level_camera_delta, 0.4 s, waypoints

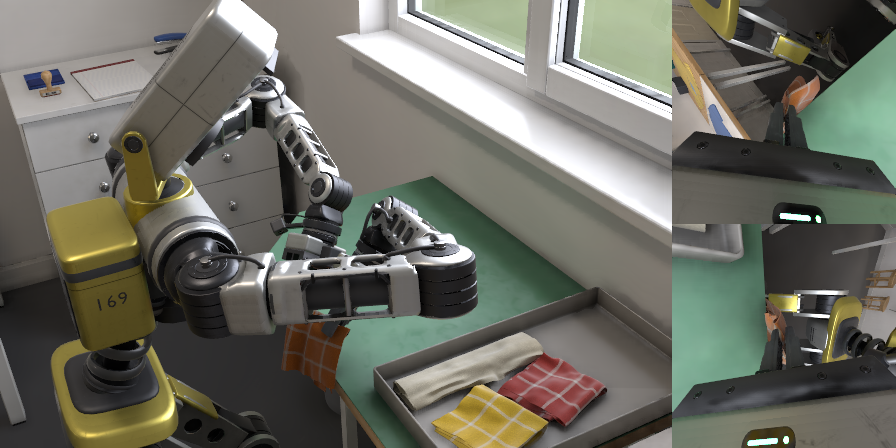R -46 806 1040, -53 77 -37, -56 -64 -53, 7. L -100 805 1097, -28 75 -60, 56 64 53, 5. Base. Camera 875, -3 50 86, 100 5 0

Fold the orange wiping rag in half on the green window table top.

R521506520502500498498 L522507520502500498502
